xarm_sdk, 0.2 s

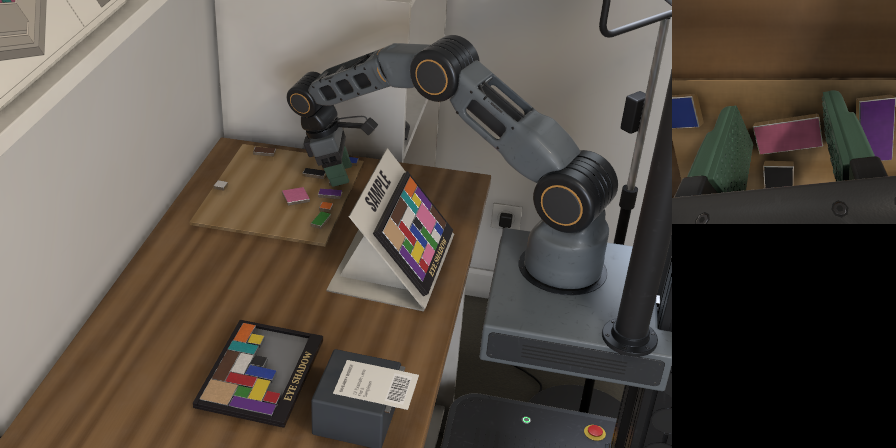R 535 -226 30, -34 -5 -94, -15 99 0, 52. Base. Camera 110 1479 1111, 20 -80 -57, -97 -25 1
arm.set_servo_cartesian([534.7, -226.3, 30.0, 179.7, -19.9, -171.1])
arm.set_gripper_position(472)
base.move(0.0, 0.0, 0.0)

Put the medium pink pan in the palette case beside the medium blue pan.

arm.set_servo_cartesian([534.6, -226.3, 29.0, 179.7, -19.9, -171.0])
